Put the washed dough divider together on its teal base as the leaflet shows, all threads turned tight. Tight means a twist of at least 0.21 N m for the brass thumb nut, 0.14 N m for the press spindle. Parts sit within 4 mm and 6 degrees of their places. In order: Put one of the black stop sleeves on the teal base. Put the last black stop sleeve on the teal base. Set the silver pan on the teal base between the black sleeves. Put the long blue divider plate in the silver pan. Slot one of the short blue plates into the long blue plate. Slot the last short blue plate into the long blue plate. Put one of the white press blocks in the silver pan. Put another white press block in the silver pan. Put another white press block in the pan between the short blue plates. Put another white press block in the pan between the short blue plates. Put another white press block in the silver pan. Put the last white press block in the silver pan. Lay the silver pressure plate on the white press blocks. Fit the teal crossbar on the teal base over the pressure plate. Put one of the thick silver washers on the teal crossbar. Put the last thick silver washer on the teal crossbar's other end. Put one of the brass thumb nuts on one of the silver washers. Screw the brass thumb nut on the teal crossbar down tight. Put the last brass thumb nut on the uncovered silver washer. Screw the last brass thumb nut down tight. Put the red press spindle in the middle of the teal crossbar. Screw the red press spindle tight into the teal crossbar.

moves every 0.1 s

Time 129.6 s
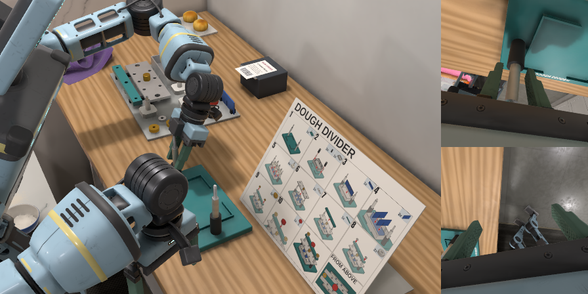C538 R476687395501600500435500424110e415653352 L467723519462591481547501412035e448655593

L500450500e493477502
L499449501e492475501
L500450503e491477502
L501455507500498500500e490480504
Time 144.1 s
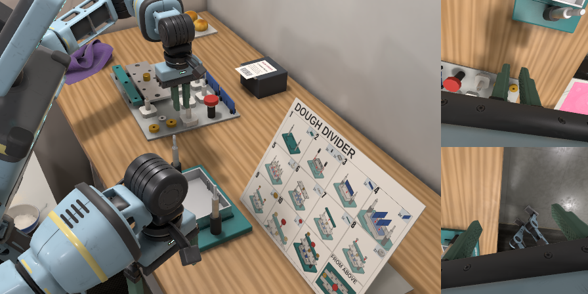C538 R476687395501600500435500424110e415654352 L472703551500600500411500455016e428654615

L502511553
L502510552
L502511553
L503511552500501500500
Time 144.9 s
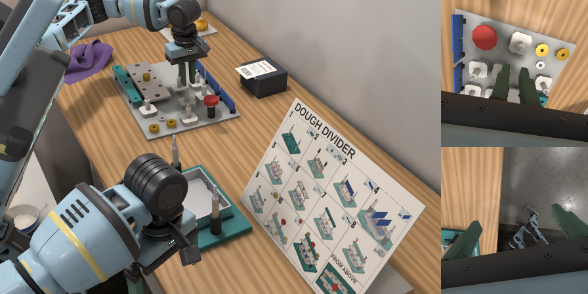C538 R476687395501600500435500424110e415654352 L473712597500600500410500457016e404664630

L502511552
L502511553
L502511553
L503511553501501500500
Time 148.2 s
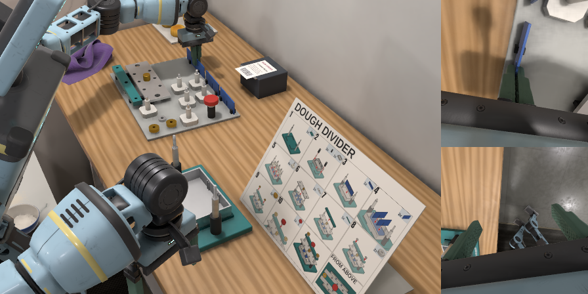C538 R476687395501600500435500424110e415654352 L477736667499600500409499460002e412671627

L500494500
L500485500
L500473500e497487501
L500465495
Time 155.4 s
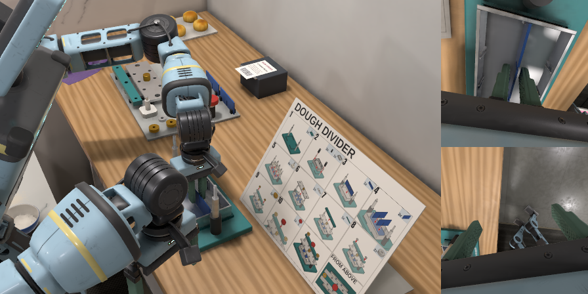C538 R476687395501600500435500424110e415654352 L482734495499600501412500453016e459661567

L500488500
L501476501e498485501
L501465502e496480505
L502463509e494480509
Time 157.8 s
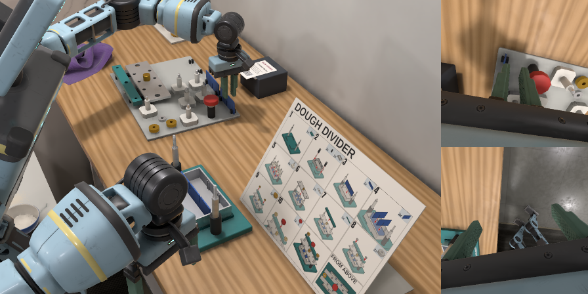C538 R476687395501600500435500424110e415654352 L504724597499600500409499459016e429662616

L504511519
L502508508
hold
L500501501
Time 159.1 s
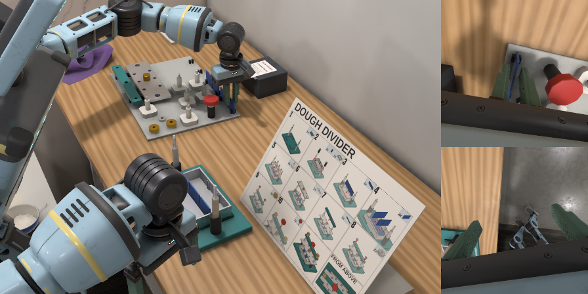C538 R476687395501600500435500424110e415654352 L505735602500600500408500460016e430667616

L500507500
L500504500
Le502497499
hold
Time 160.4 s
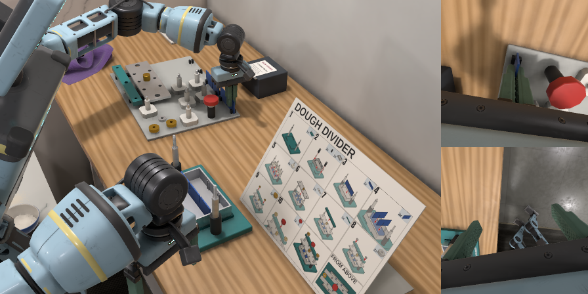C538 R476687395501600500435500424110e415654352 L505735602500600500408500460002e430666615

L500476500
L499468496500502500500
L498465490500504500500
L496471480500507500500
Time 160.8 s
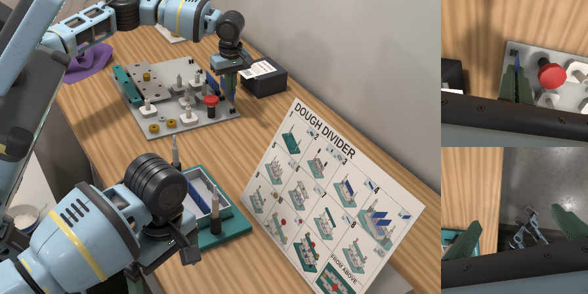C538 R476687395501600500435500424110e415654352 L505723600500600500407500463002e429662616

L493482467500512500500e501490499
L490491458500516501500e503492496
L489495453500517501500e505494494
L488498451500518500500e506496494
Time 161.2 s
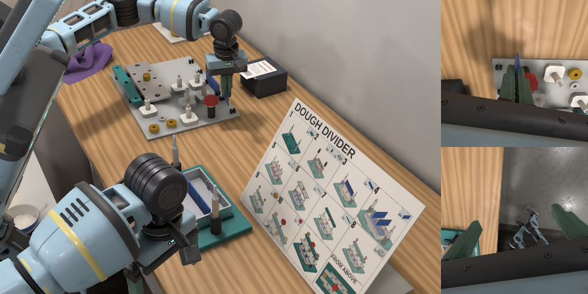C538 R476687395501600500435500424110e415653352 L501717584500600501401500483002e430659615

L488498450499518500500e508495492
L489497450499519500500
L489497450500519500500
L488498450500518501500
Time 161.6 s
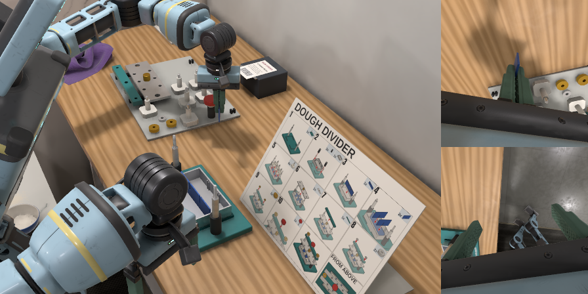C538 R476687395501600500435500424110e415654352 L496716562500600501401500512002e435657610

L488498451500518501500
L489498451499518500500e517493479
L489498451499518500500
L488498451500518500500
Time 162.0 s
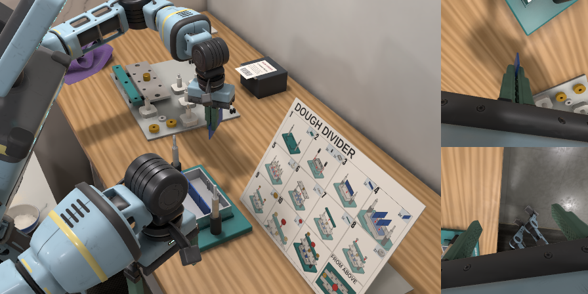C538 R476687395501600500435500424110e415654352 L491715541500600501407499538002e442655601

L488498451500519500500
L488498450500519500500
L489497450499518500500e518494466
L489498451499518500500
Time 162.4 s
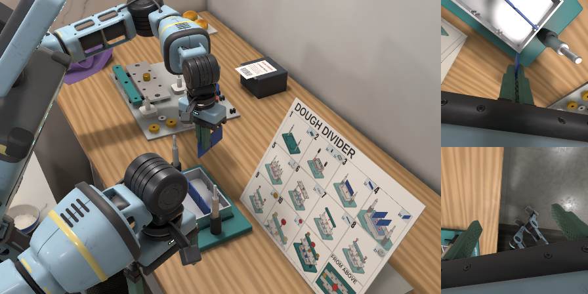C538 R476687395501600500435500424110e415654352 L485715520500600501421499562002e451654588

L489498451500518500500
L488499451500518500500
L489498451500518500500e512499461
L490503457499516500500e509499465
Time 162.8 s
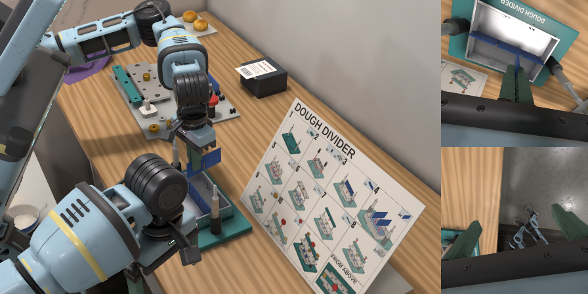C538 R476687395501600500435500424110e415654352 L481714499500600501441499581002e457654572

L492510466499513500500
L495515478500508500500
L497516489500504500500
L499512496
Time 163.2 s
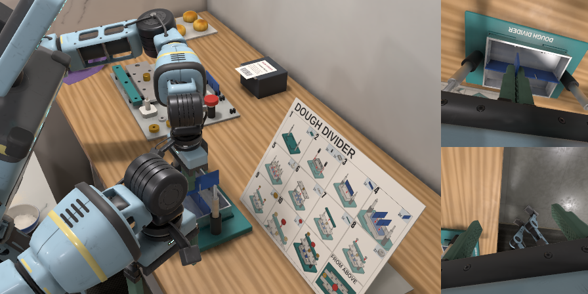C538 R476687395501600500435500424110e415654352 L478719488500600501453499588002e459656562

hold
hold
hold
L500503501
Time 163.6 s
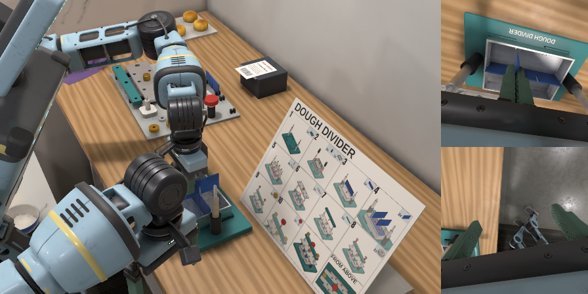C538 R476687395501600500435500424110e415654352 L478721488500600501453499588002e460657562

L500506501
L500510500
L500512500
L500511500
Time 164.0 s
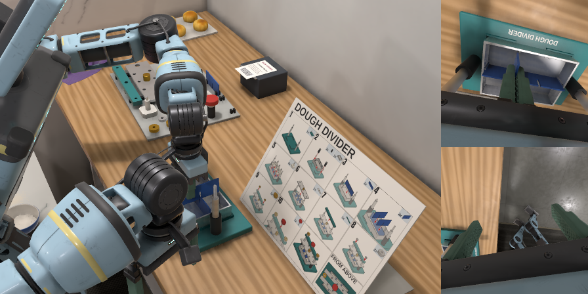C538 R476687395501600500435500424110e415654352 L478725488500600501453499588002e460659562

L500508500
L500506500
L500506500
L500505500
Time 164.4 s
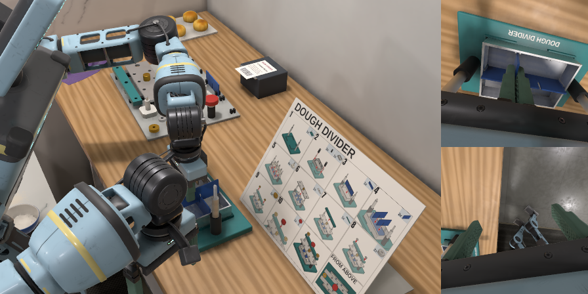C538 R476687395501600500435500424110e415654352 L478726488501600501453499588002e460660562

hold
hold
hold
L500500500499500502500
L500498500
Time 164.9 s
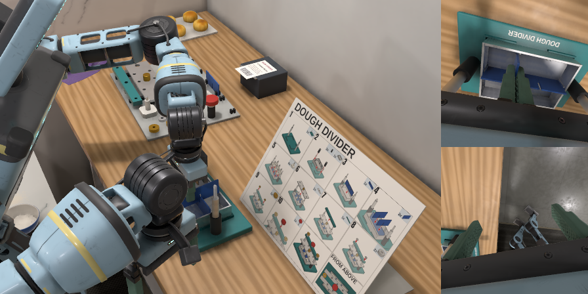C538 R476687395501600500435500424110e415654352 L478726488500600501453499588002e460660562

L499497500498500503500
L499496500498500503500
hold
hold
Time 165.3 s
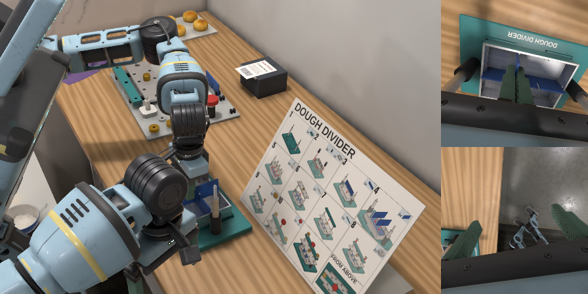C538 R476687395501600500435500424110e415654352 L478725488497600499453499588002e460661563

hold
L500501500500500501500
L500502500
L500504500
L499505500
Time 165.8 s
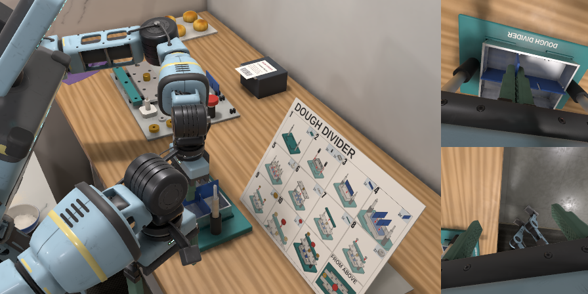C538 R476687395501600500435500424110e415654352 L478726488496600499453499588002e460662563

L499504500
L500503500
hold
hold
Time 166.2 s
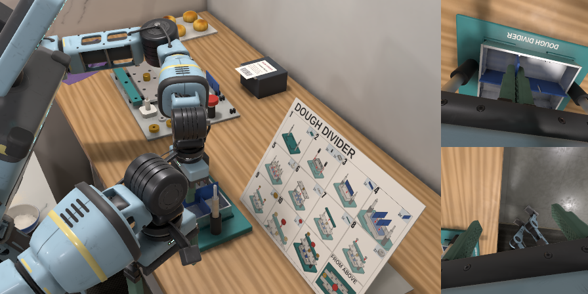C538 R476687395501600500435500424110e415654352 L478728488496600499453499588002e460662563

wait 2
L500501500
L500503500
L500504500e500499499
L500503500e500498499
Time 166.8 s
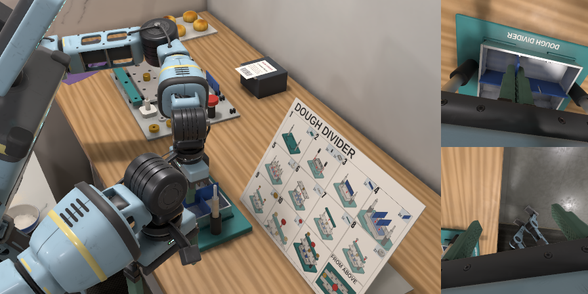C538 R476687395501600500435500424110e415654352 L478728488496600499453499588002e460662563

L500504500
hold
hold
L500501500
L500499500
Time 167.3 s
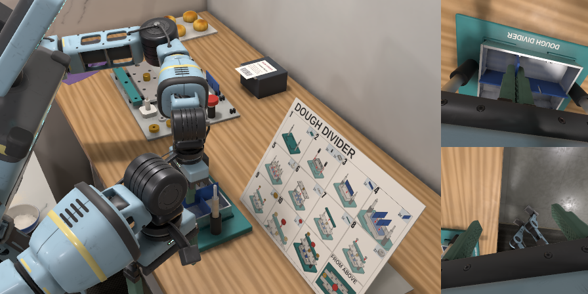C538 R476687395501600500435500424110e415654352 L478728488496600499453499588002e460662562

L500497500
L500497500
hold
hold
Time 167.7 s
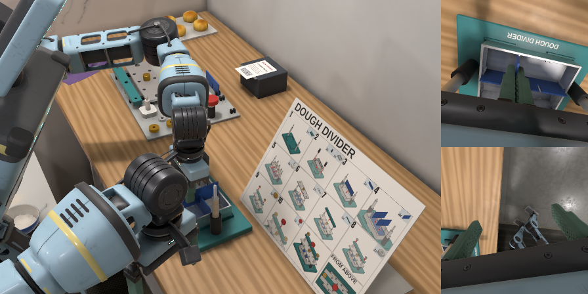C538 R476687395501600500435500424110e415654352 L478727488496600499453499588002e460662563

hold
L500502500
L500503500
L500504500
L500503500
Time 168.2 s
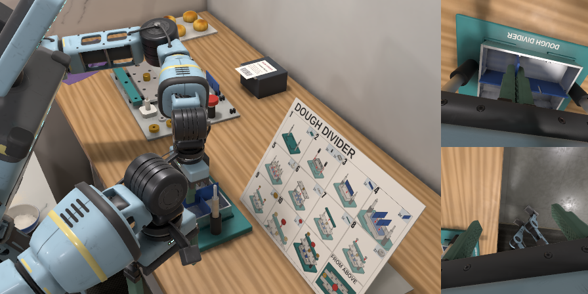C538 R476687395501600500435500424110e415654352 L478728488496600499453499588002e460662563

L500504500
hold
hold
hold
L500502500
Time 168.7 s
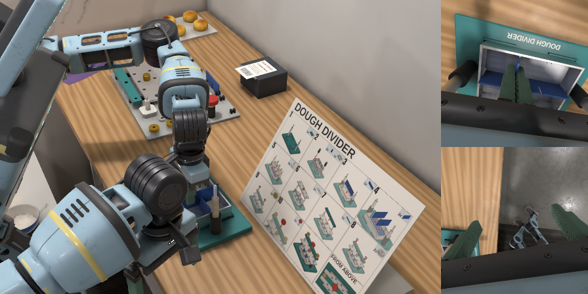C538 R476687395501600500435500424110e415654352 L478729488496600499453499588002e460663563

L500505500
L500508500
L500510500
L500508500
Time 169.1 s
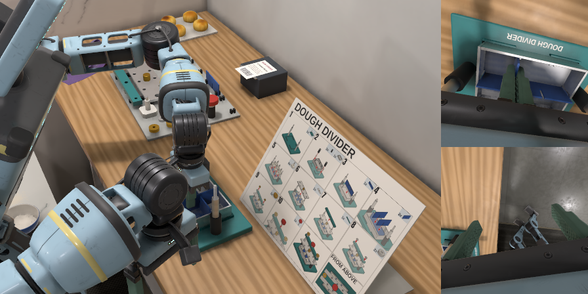C538 R476687395501600500435500424110e415654352 L478732488495600499453499588002e460664562

L500506500
hold
hold
L500502500500500500514
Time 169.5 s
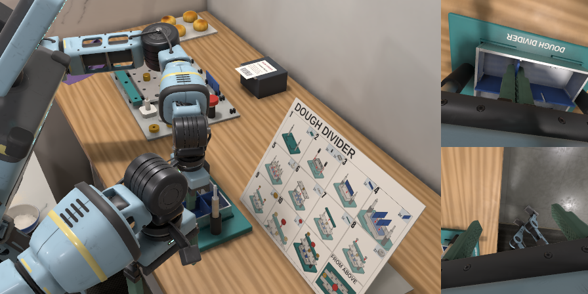C538 R476687395501600500435500424110e415654352 L478733488496600499453499588002e460665562

hold
L500501500
hold
L500498500
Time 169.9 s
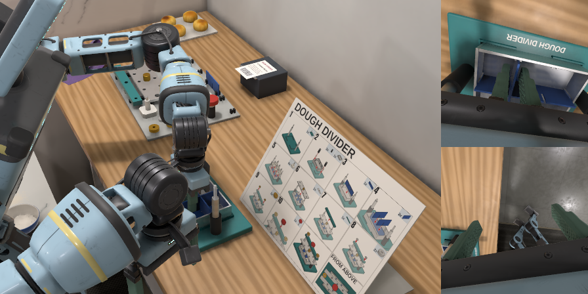C538 R476687395501600500435500424110e415654352 L478734488496600499453499588016e460665562

L500491500
L500482501
L500471502e498483503
L501463504500499500500e497478504
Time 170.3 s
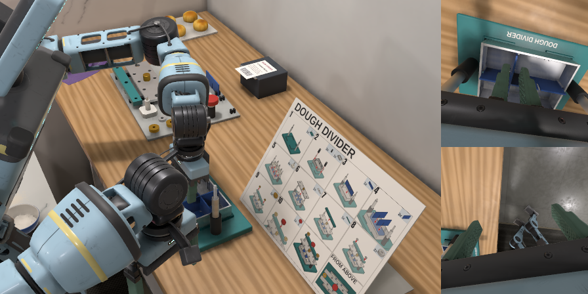C538 R476687395501600500435500424110e415654352 L478724488496600499453499588016e460661563

L502465513500496500500e495481514
L503475525500492500500e494485523
L504488538500489500500e491492534
L505498547500486500500e487497541
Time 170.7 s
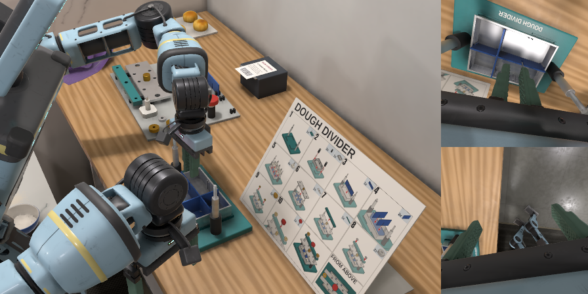C538 R476687395501600500435500424110e415654352 L479716501496600498441500581016e457655573

L506503552500484500500
L506503552501484500500
L506503552501484500500
L506503552501485500500e478502538
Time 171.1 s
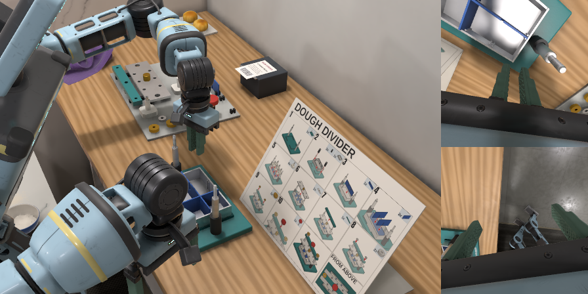C538 R476687395501600500435500424110e415654352 L482717523497600498424500565016e449656591

L506504553501485500500e476501537
L506503553501484500500e475504535
L506503553501484500500e475504531
L505504552501484500500e475504528
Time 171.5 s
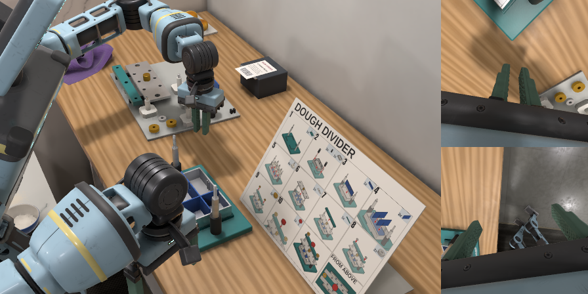C538 R476687395501600500435500424110e415653352 L484718546498600498411499545016e439658606

L506503552501484500500e475506526
L506504552501484500500e475505523
L506503552501484499500
L506502553501485499500
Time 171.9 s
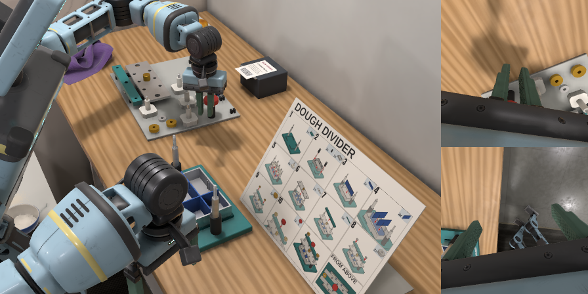C538 R476687395501600500435500424110e415654352 L487719568499600498403500522016e428660617

L506503553501484500500
L506504552501484500500
L506504552501484500500e484503511
L506503553501484500500e485502510
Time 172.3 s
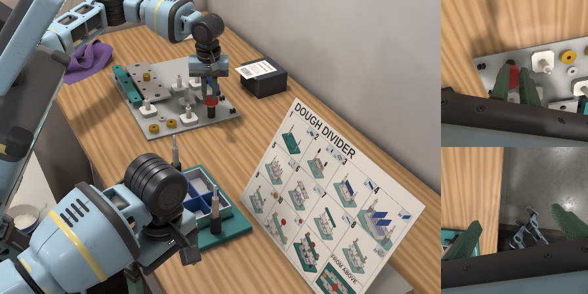C538 R476687395501600500435500424110e415653352 L489721591500600499400500498016e419662622

L506502552501485500500e488502507
L505504552501485500500e491503505
L506503553501484500500e494502503
L505504551501484500500e498501502
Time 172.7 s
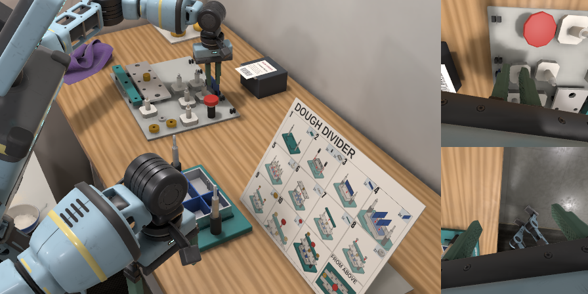C538 R476687395501600500435500424110e415654352 L492722614499600500403499475016e415663625

L505506546501486500500
L504509538501489500500
L503510525501492500500
L502509513
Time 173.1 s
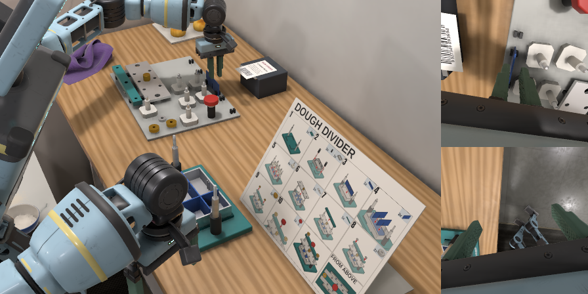C538 R476687395501600500435500424110e415654352 L493726628499600500408499461016e416665624

L501505505500499500500
hold
hold
L500500500
L500501500
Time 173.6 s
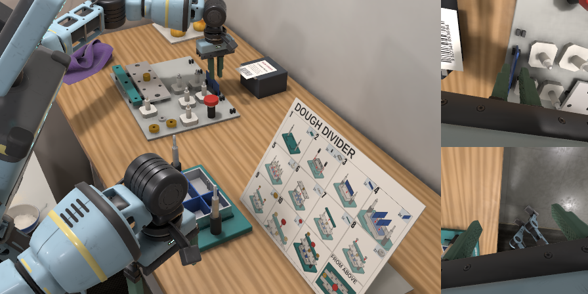C538 R476687395501600500435500424110e415654352 L493727629499600500408499461016e417665624

L500504500
L500507500
L500512500
L500515499
